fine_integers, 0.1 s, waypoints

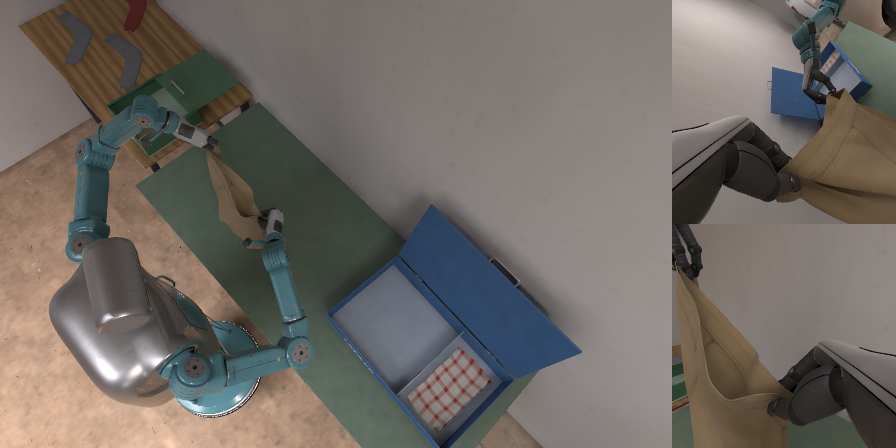R 490 38 460, -6 71 -70, 93 28 21, 0, tips 15 37 125, 21 51 126, 5 50 125. L 497 264 628, 45 4 -89, -33 93 -12, 0, tips 15 -37 125, 22 -49 125, 4 -46 125. Base. Camera 186 -545 1827, 31 26 -91, 72 -69 4
49012,3779,46004,-14096,-20879,-8302,0,1457,3734,12500,2086,5098,12584,517,5021,12519,49695,26366,62777,-4950,26276,-595,0,1507,-3747,12506,2217,-4926,12537,409,-4629,12541,0,0,0

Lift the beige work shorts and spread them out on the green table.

49757,2786,48293,-15802,-21727,-7782,0,1937,7120,10907,1888,2817,11483,503,4015,11926,50336,27203,62101,-8469,25779,-870,0,1871,-7166,10828,1815,-2797,11459,522,-3566,11918,-37,27,3
